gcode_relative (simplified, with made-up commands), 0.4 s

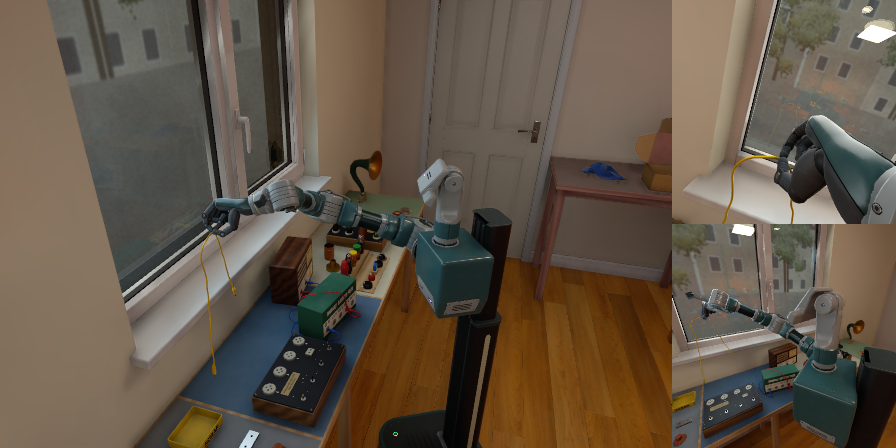R 729 -3 516, 60 10 -79, 73 -48 49, 0, tips 18 37 107, 20 50 109, 7 45 63, -10 43 56, -22 42 50. Base. Camera 613 1136 1084, -17 -88 -45, -98 20 -1

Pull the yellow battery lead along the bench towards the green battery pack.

G91 G1 X4.2 Y9.0 Z-11.1 A1.7 B2.4 C0.2 S0.3
